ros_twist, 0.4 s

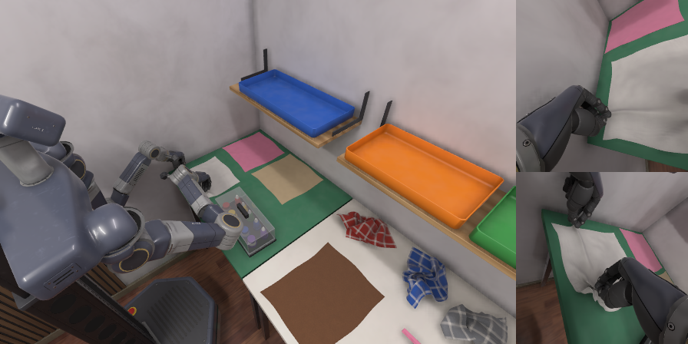R 464 104 25, 0 0 -100, 86 51 0, 0, tips 15 49 120, 22 54 125, 4 54 123, -12 51 121, -28 53 109. L 488 278 39, 0 0 -100, -95 -31 0, 0, tips 15 -48 121, 26 -51 126, 3 -48 124, -10 -41 61, -21 -40 55. Base. Camera 71 -682 915, 51 51 -69, 66 -74 -6

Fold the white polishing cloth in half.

right_twist: {linear: {x: 0.001, y: 0.001, z: 0.020}, angular: {x: 0.00, y: 0.00, z: 0.00}}
right_gripper: {position: 0.000}
right_thumb: {thumb_x: -0.007, thumb_y: -0.040, thumb_z: 0.022}
right_index: {index_x: 0.002, index_y: 0.015, index_z: 0.012}
right_middle: {middle_x: 0.000, middle_y: 0.002, middle_z: 0.008}
right_ring: {ring_x: 0.000, ring_y: -0.011, ring_z: 0.000}
right_little: {little_x: 0.000, little_y: -0.010, little_z: 0.000}
left_twist: {linear: {x: 0.000, y: 0.000, z: 0.000}, angular: {x: 0.00, y: 0.00, z: 0.00}}
left_gripper: {position: 0.000}
left_thumb: {thumb_x: 0.000, thumb_y: 0.000, thumb_z: 0.000}
left_index: {index_x: 0.000, index_y: 0.000, index_z: 0.000}
left_middle: {middle_x: 0.000, middle_y: 0.000, middle_z: 0.000}
left_ring: {ring_x: 0.000, ring_y: 0.000, ring_z: 0.000}
left_little: {little_x: 0.000, little_y: 0.000, little_z: 0.000}
cmd_vel: {linear: {x: 0.000, y: 0.000}, angular: {z: 0.000}}
